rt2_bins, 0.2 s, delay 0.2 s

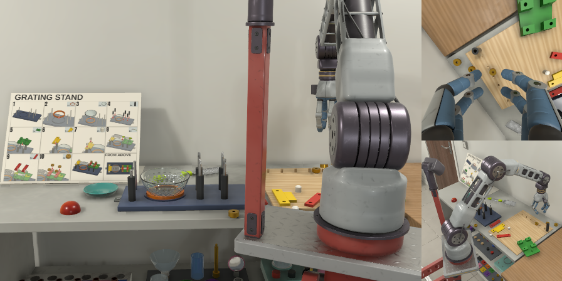R 869 154 1006, -1 -4 -100, -100 3 0, 34, tips 19 -25 147, 18 25 146, -18 25 146, -18 -25 146. Base. Camera -582 -46 1281, 90 38 -22, 39 -92 0

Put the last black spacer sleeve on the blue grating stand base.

0 136 121 106 130 128 126 186 128 128 128 128 128 128 128 128 128 128 128 128 128 128 128
